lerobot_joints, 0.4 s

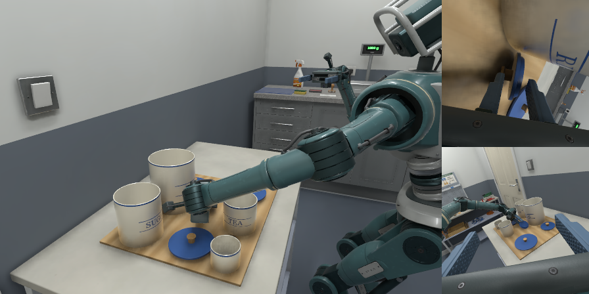R joints 38 24 -2 121 -78 78 -18, 401 -84 375, 11 99 -7, 99 -12 -6, 110. L joints 41 87 -72 70 -15 56 -17, 432 517 50, 55 -61 -57, 37 -44 82, 32. Torso joints 363. Base. Camera -101 1012 505, 64 -69 -35, -73 -68 0
{"right_j1.pos": 38.4, "right_j2.pos": 24.0, "right_j3.pos": -2.0, "right_j4.pos": 120.7, "right_j5.pos": -77.8, "right_j6.pos": 77.5, "right_j7.pos": -18.3, "right_grip.pos": 100, "left_j1.pos": 41.4, "left_j2.pos": 87.1, "left_j3.pos": -72.5, "left_j4.pos": 70.3, "left_j5.pos": -15.1, "left_j6.pos": 56.2, "left_j7.pos": -16.6, "left_grip.pos": 29, "t1.pos": 363.1, "forward.pos": 0.0, "left.pos": 0.0, "turn_left.pos": 0.0}

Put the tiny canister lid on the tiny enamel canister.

{"right_j1.pos": 38.4, "right_j2.pos": 24.0, "right_j3.pos": -2.0, "right_j4.pos": 120.7, "right_j5.pos": -77.8, "right_j6.pos": 77.5, "right_j7.pos": -18.4, "right_grip.pos": 100, "left_j1.pos": 41.4, "left_j2.pos": 87.0, "left_j3.pos": -72.5, "left_j4.pos": 70.3, "left_j5.pos": -15.2, "left_j6.pos": 56.2, "left_j7.pos": -16.6, "left_grip.pos": 0, "t1.pos": 363.1, "forward.pos": -0.1, "left.pos": 0.0, "turn_left.pos": 0.0}
